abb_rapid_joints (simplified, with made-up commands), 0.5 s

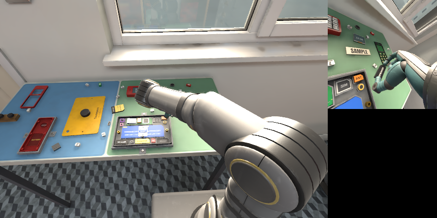R joints 16 2 49 115 -47 68 107, 424 90 852, 6 -6 -100, 59 -81 8, 25, tips 13 13 91, 14 64 92, 5 38 53. Torso joints 356. Base. Head -3 48. Camera 18 155 1326, 67 -4 -74, -5 -100 0
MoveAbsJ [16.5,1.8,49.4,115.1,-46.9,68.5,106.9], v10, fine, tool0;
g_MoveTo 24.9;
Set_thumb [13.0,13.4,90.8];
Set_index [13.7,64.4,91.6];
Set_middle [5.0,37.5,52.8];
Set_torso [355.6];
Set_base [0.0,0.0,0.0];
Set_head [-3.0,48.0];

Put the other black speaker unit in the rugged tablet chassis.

MoveAbsJ [1.1,15.3,52.7,109.2,-36.5,99.5,150.3], v300, fine, tool0;
g_MoveTo 9.4;
Set_thumb [13.1,18.3,89.9];
Set_index [13.5,59.5,90.5];
Set_middle [5.0,37.5,52.7];
Set_head [-3.2,48.1];
